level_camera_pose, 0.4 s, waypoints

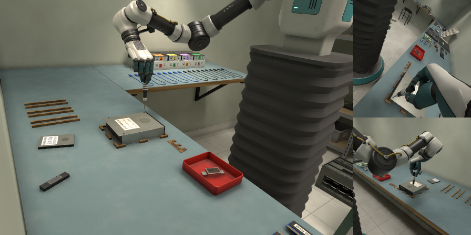R -94 252 913, 5 100 2, 64 -1 -77, 5, tips 15 32 124, 16 60 125, 6 44 66, -10 40 59, -20 38 54. Base. Camera 1226, 4 40 92, 100 -9 0
R476563478505600502564499423005t500500500i500500500m500500500r500500500l500500500 B500500500

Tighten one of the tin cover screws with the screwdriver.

R476565478505600503563499423000t502511497i501490497l501500500
